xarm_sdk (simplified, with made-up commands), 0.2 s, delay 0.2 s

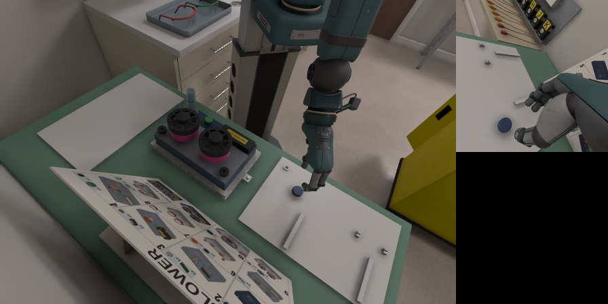R 519 -133 105, -1 0 -100, 95 -31 -1, 40, tips 15 19 124, 24 75 126, 7 74 125. Base. Camera 716 -421 563, -54 20 -81, 26 96 6
arm.set_servo_cartesian([518.6, -133.4, 104.7, -179.4, 0.2, 72.2])
arm.set_gripper_position(355)
arm.move_thumb(14.6, 19.3, 124.2)
arm.move_index(23.8, 74.5, 125.6)
arm.move_middle(6.6, 74.3, 125.3)
base.move(0.0, 0.0, 0.0)

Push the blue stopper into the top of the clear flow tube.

arm.set_servo_cartesian([521.3, -130.6, 76.1, -179.8, 0.2, 72.4])
arm.set_gripper_position(358)
arm.move_thumb(14.7, 19.1, 124.2)
arm.move_middle(6.5, 74.8, 125.2)
